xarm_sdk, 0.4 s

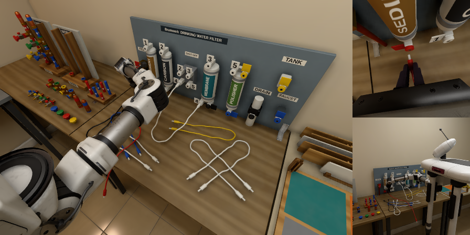R 874 318 75, 48 -1 -88, 0 -100 1, 12. Base. Camera 294 -296 684, 57 39 -72, 54 -84 -4
arm.set_servo_cartesian([873.8, 318.5, 75.1, 179.2, -28.4, 0.6])
arm.set_gripper_position(91)
base.move(0.0, 0.0, 0.0)

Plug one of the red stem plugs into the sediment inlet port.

arm.set_servo_cartesian([873.8, 318.4, 75.0, 179.2, -28.4, 0.6])
arm.set_gripper_position(2)
